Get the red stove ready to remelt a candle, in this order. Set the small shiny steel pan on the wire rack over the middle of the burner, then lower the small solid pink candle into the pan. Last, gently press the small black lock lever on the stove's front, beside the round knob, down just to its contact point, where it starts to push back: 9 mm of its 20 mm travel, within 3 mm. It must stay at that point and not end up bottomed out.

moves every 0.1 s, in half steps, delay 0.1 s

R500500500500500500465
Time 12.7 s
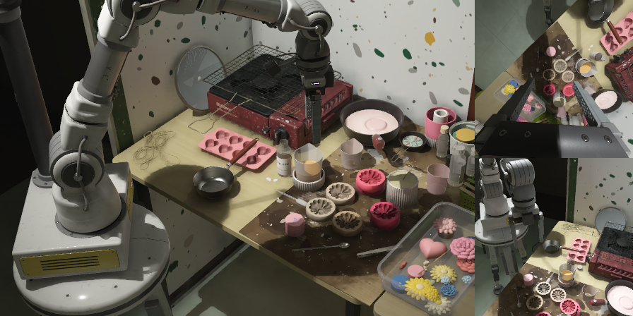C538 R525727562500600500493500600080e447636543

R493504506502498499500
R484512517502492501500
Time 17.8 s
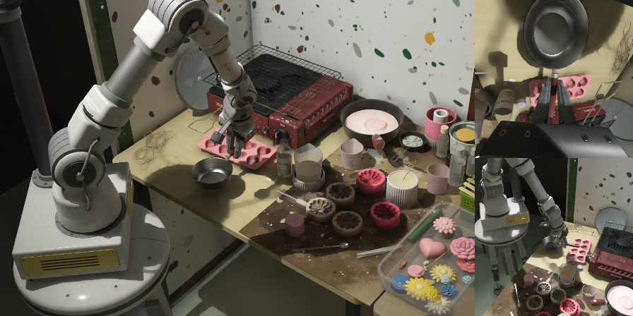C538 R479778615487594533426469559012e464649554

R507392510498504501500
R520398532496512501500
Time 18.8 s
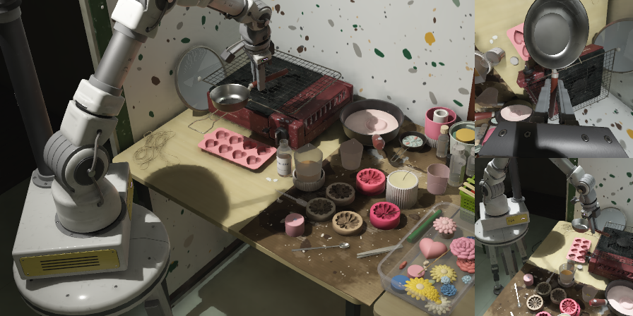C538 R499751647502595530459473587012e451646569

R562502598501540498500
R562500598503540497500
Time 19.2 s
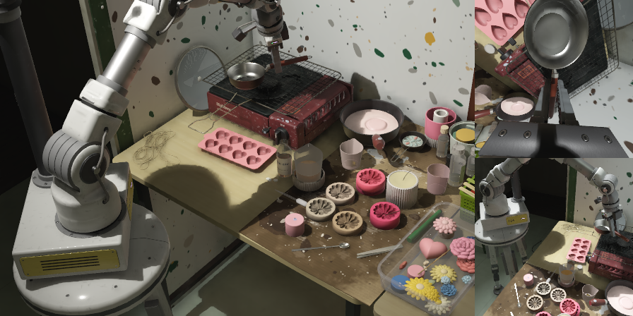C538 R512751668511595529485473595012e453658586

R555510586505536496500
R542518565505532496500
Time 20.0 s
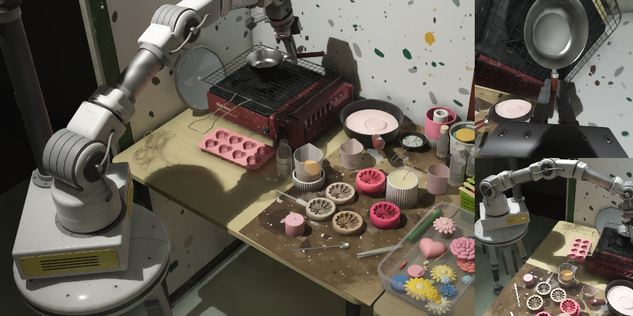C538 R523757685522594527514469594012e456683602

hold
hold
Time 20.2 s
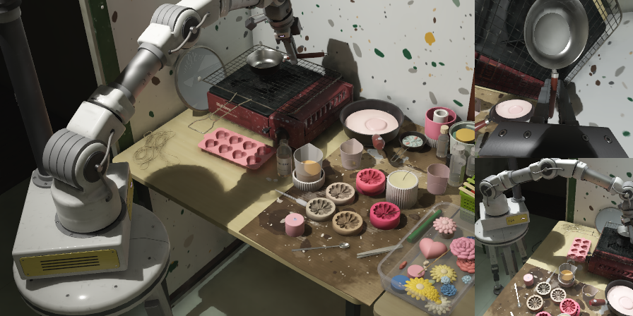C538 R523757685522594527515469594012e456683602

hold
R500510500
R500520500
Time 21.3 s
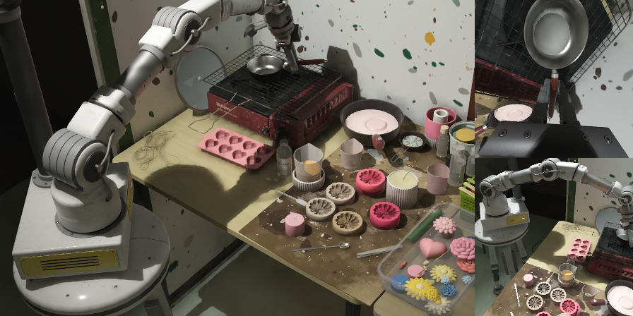C538 R523762685522594527515469594022e456685603

hold
hold
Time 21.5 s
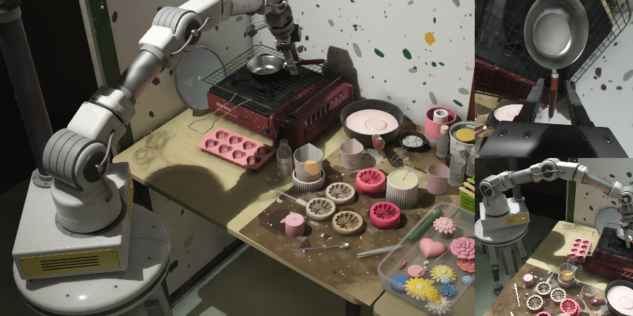C538 R523762685522594527515469594040e456685603

hold
R496484495
R490466488
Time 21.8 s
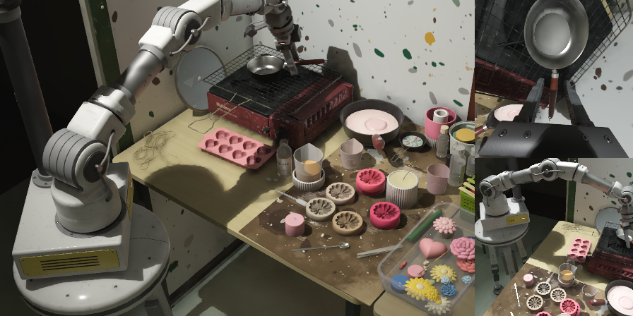C538 R523762685522594527515469594040e456685603

R485442477500498500500
R482436461498496501530
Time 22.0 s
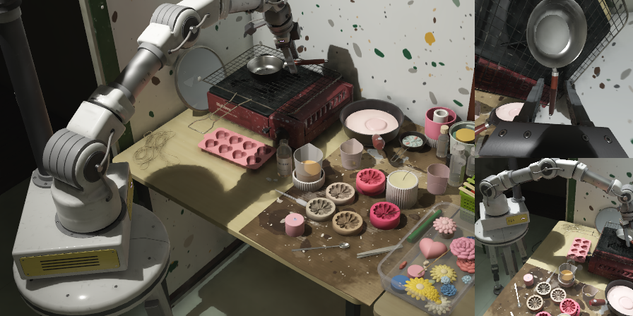C538 R522759684522594527515469594040e455682602

R485444434496494499500
R487468408493490498500
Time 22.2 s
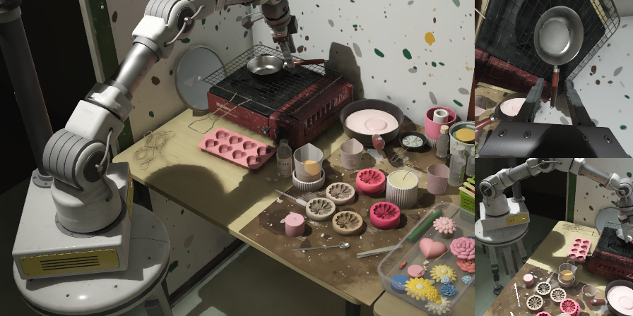C538 R520752681522594527514469594050e453674599

R493490392493486496500
R494502387493484496500
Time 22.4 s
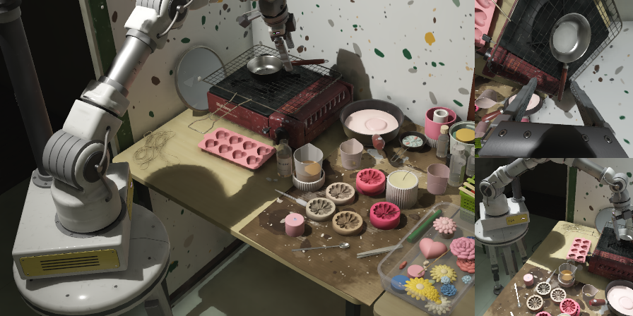C538 R519748669522594526509472596070e450660590

R494510387491484497500
R495510385491484497500
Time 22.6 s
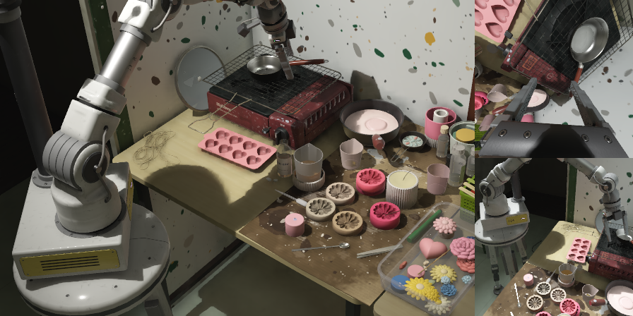C538 R518749660522594525504473596070e449657586

R496510387491484497500
R495510385491484497500
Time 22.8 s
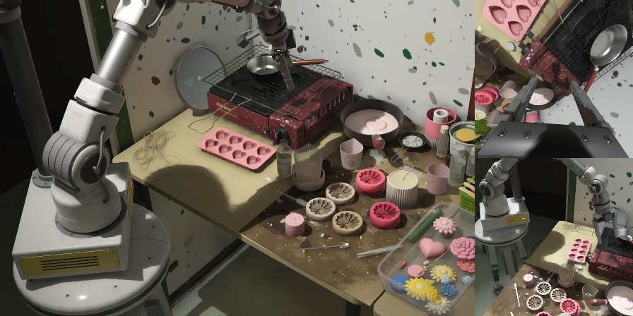C538 R518750648522595524498476597070e449651580

R494510387491484498500
R494510387491484498500
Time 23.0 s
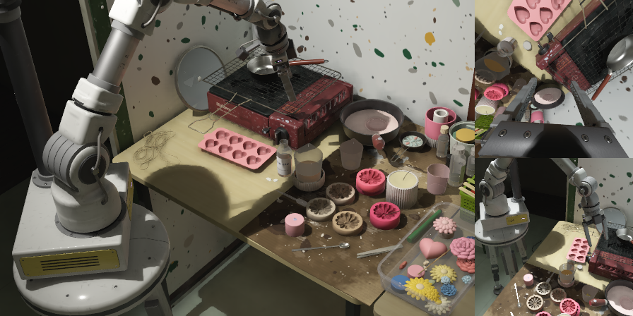C538 R517751636523595522492479597070e448646574

R496508387491484498500
R494510389491484497500
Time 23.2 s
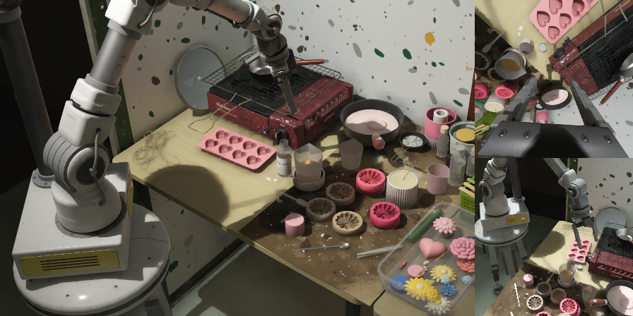C538 R517752625522595521486482597070e447643567

R496510387491484497500
R494510387489484499500
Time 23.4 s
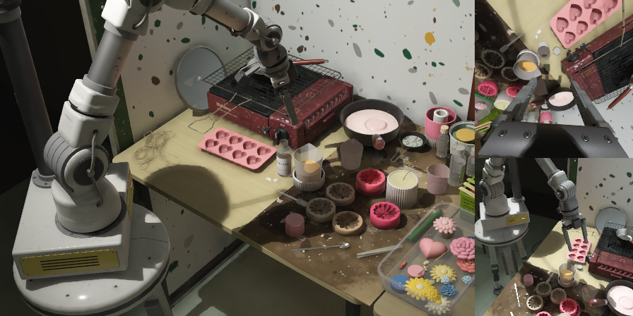C538 R516753613522596519480485597070e446640561

R496508387489484499500
R496510387491484498500
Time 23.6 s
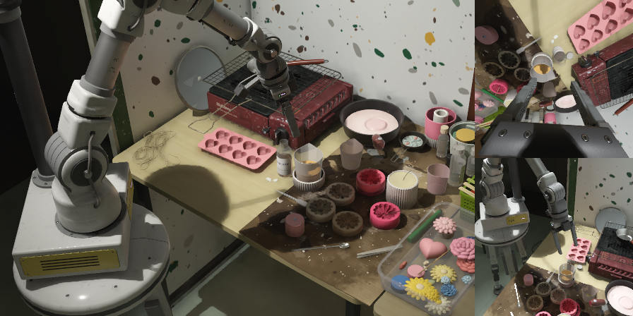C538 R516754601522596517475488596070e446638556

R496510387491484498500
R496512387491484498500
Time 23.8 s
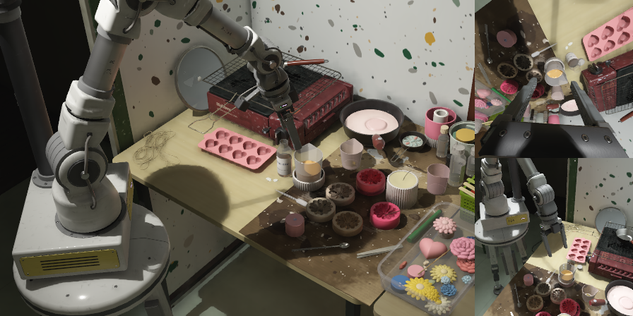C538 R515754590522596516469492595070e445636551

R494518389491484498500
R495530391491484498500
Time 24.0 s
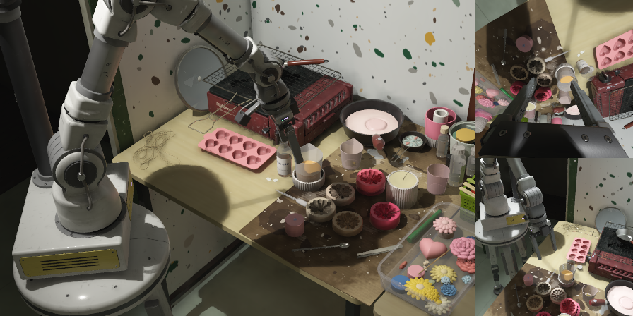C538 R515756578522597514463495593070e444635546

R496550409493488498500
R496566430496490499500
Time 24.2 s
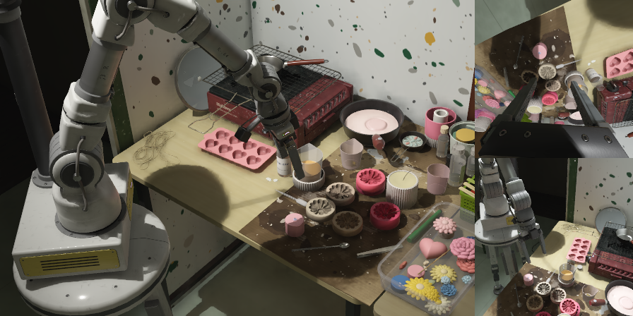C538 R514758567521597513458497591070e445635541

R498570459496494499500
R499562482
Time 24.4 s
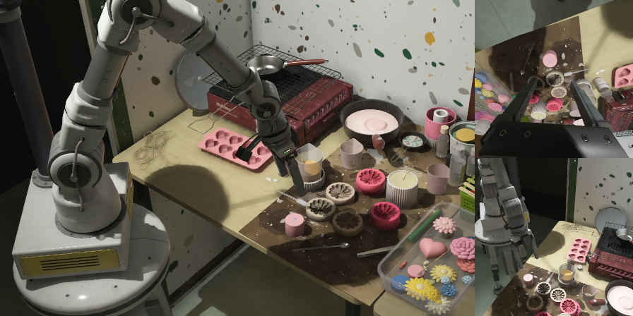C538 R514765559521597512455499589070e449636538

R499546498
R499528498
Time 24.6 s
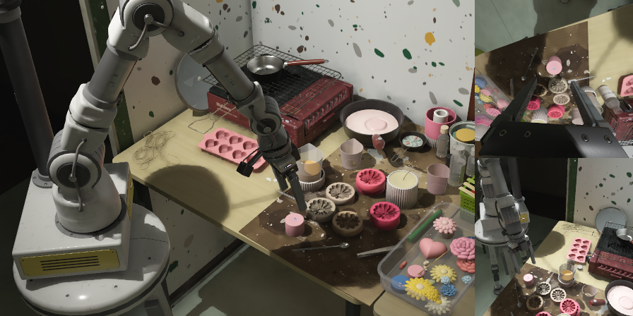C538 R514773557522597511454500589070e455640538

R500514500
R500508500
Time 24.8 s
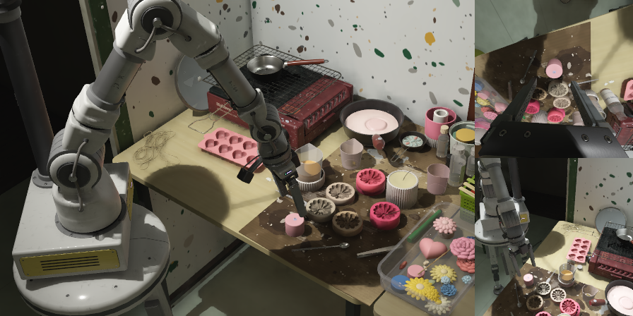C538 R514775557522597511454500589070e456641538

hold
hold
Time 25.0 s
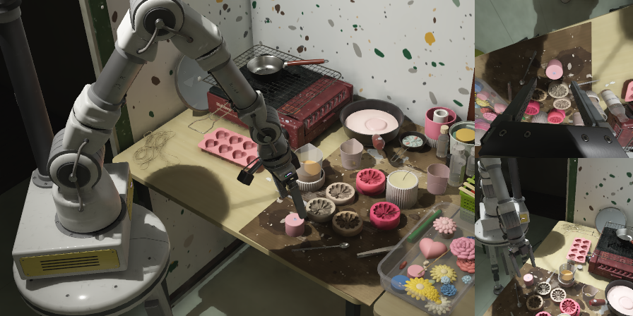C538 R514776557522597511454500589070e457641538

hold
R500514500
R500532500
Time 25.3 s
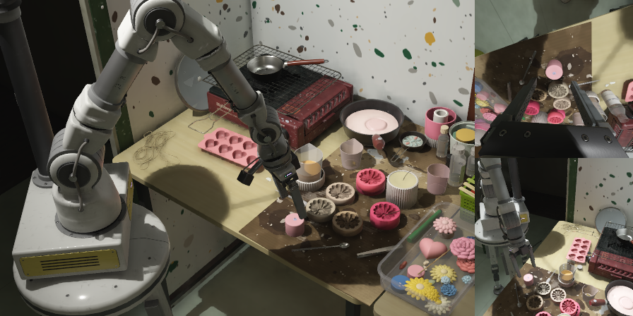C538 R514776557522597511454500589070e457641538

R500544500
R500544500
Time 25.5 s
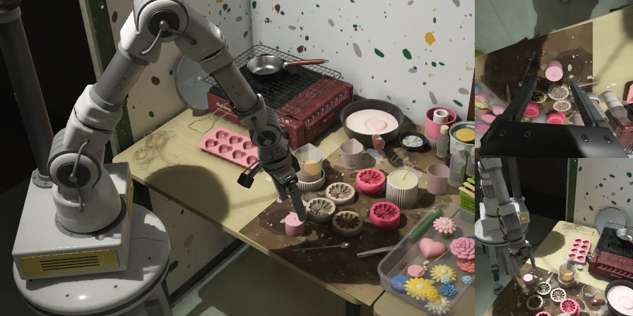C538 R514779557522597511454500589070e459643538

R500544500
R500542500
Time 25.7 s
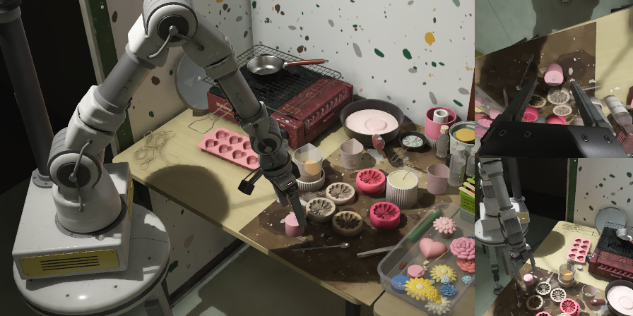C538 R514784557521597511454500589070e463646539

R500534500
R500524500
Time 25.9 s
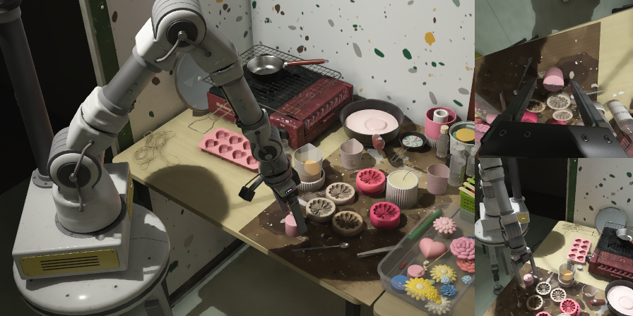C538 R514788557522597511454500589070e466648539

hold
hold
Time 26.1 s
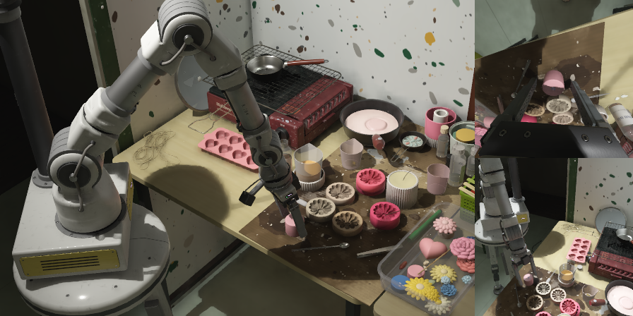C538 R514791557522597511454500589070e469651539

hold
R500500500500500500469
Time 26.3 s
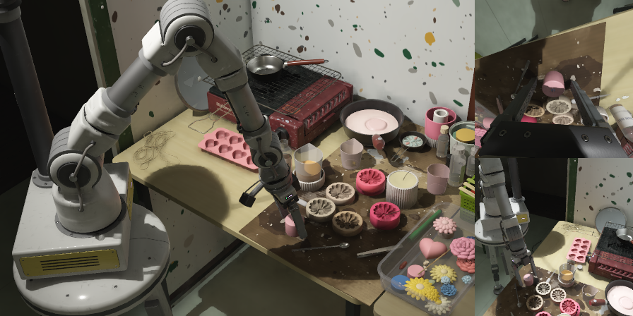C538 R514791557522597511454500589070e469651539

hold
hold
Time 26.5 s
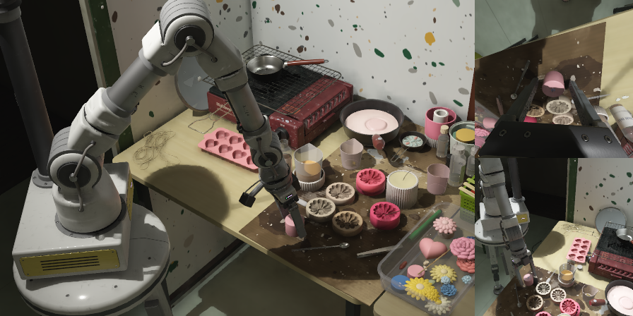C538 R514791557522597511454500589057e469651539

hold
hold
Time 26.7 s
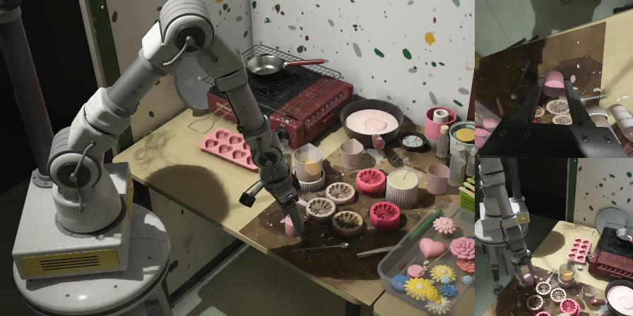C538 R514791557522597511454500589043e469651539

hold
R500500500500500500496
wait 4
R500484500500500500490
R500464500
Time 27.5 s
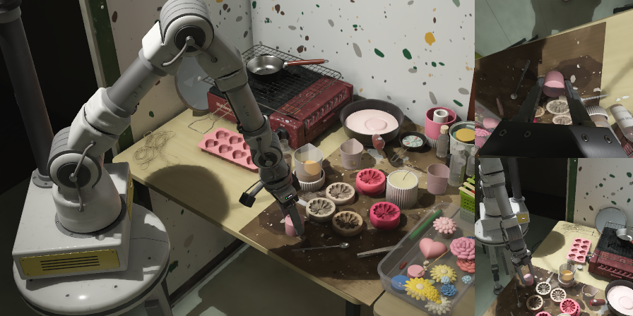C538 R514791557522597511454500589043e469651539

R500436500
R500418500
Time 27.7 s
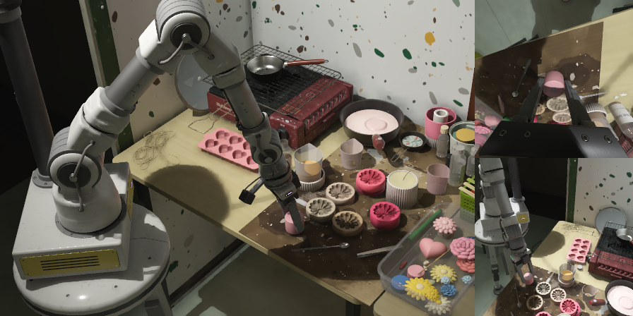C538 R514786557522597511454500589042e463646539

R498400509
R497394520
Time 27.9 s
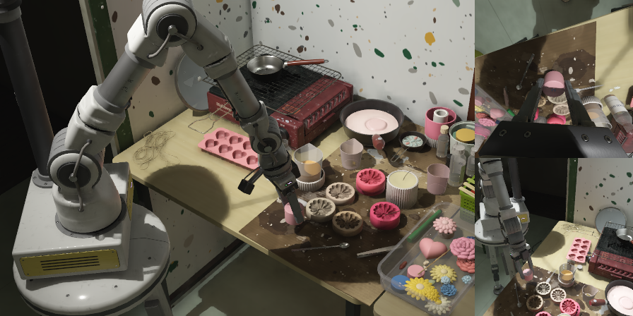C538 R514780557522597511454500589042e460643538

R496400543
R496414564
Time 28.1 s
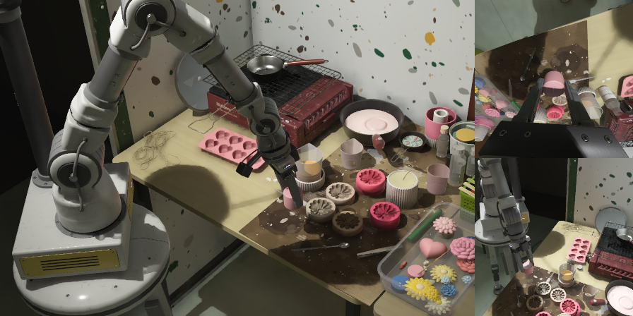C538 R513769559522597511454500589042e451638539

R494436587
R492458600
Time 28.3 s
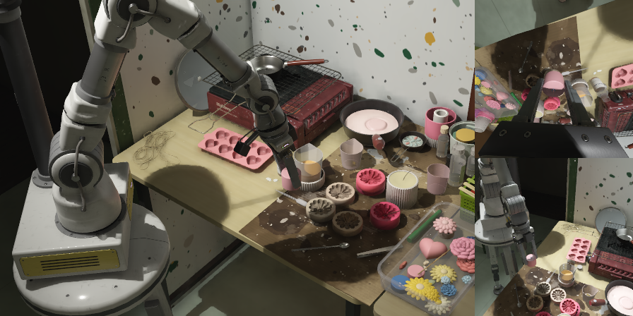C538 R513757567522597511454501589042e442634543

R491476609
R490484614
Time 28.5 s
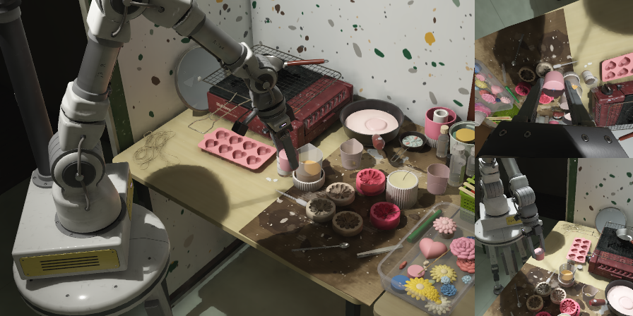C538 R512755575522597511454501589042e441633545

R492490613
R492492613
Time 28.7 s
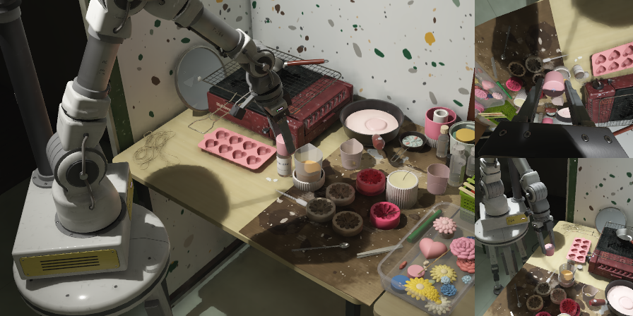C538 R511753587522597511454501589042e441634550

R490490614
R490490614
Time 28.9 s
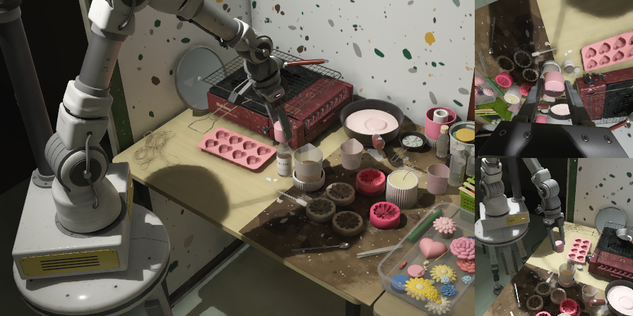C538 R510752598522597511454501589042e442636555

R490490614
R490492615
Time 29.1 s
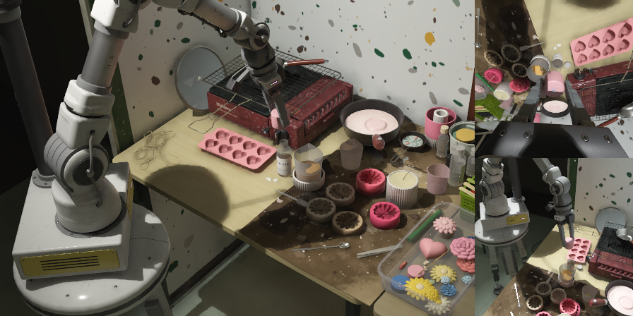C538 R509751610522597511454501589042e442637560

R490492614e504528562
R491490611e502532562
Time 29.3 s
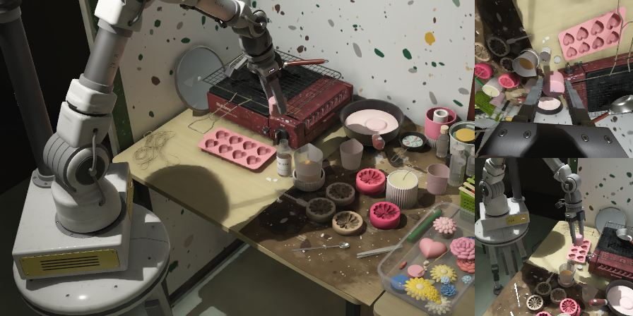C538 R508750622521597510454501589042e443640566

R492490613
R492490613
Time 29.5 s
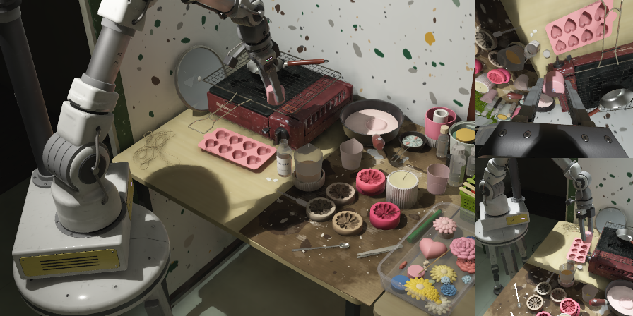C538 R507749633521597510454501589042e443643573

R490490614
R489490612
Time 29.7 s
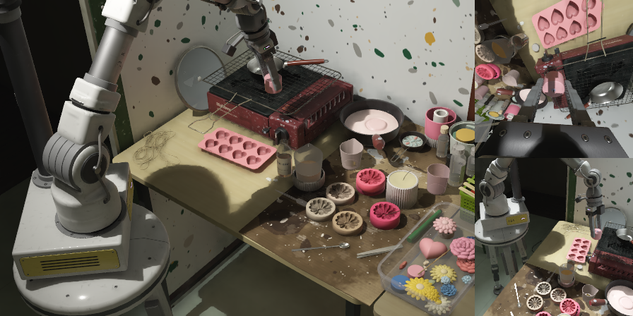C538 R506748648521597510454501589042e444650583

R490492614
R492494613
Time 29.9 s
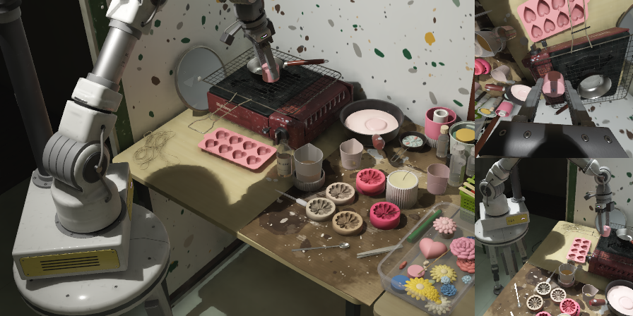C538 R505747657521597510454501589042e445653586

R492500609
R493510602
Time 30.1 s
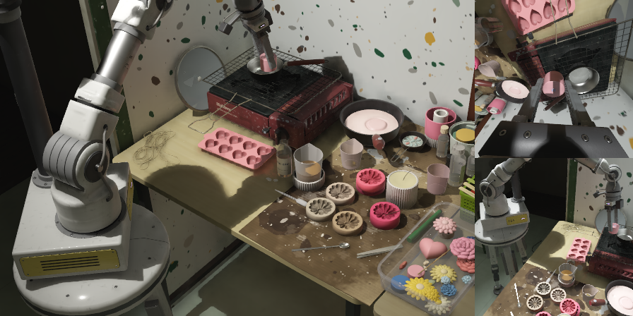C538 R504746668521597510454501589042e445660593

R493522583
R495532562
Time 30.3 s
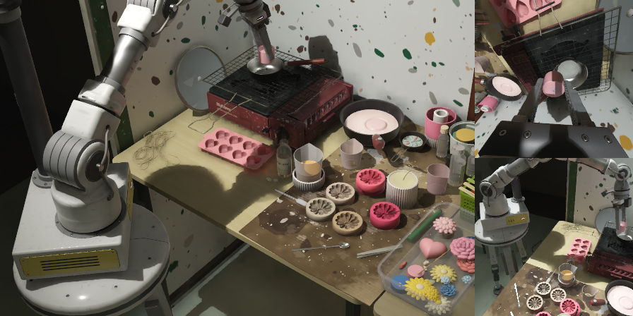C538 R503747679521597510454501589042e446670600

R498528536
R499520519
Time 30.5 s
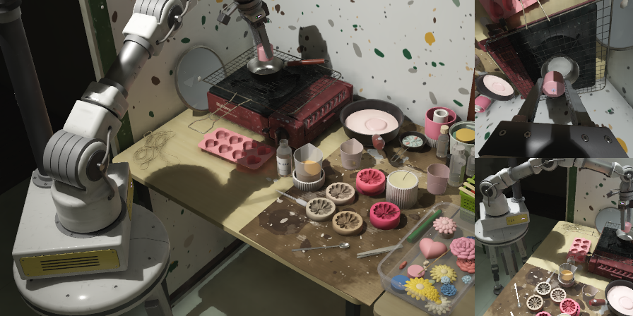C538 R502751686522597510454501589042e447680606

R500510508
R499506504
